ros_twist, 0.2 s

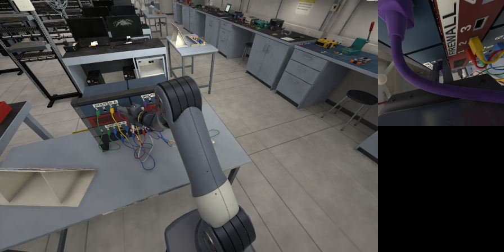R 675 248 290, 71 71 0, 1 0 -100, 12. Base. Head -20 45. Camera 16 126 753, 66 -24 -71, -34 -94 0

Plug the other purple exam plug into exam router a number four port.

twist: {linear: {x: 0.021, y: 0.001, z: 0.000}, angular: {x: 0.00, y: 0.00, z: 0.00}}
gripper: {position: 0.000}
cmd_vel: {linear: {x: 0.000, y: 0.000}, angular: {z: 0.00}}
head: {pan: 0.00, tilt: 0.00}
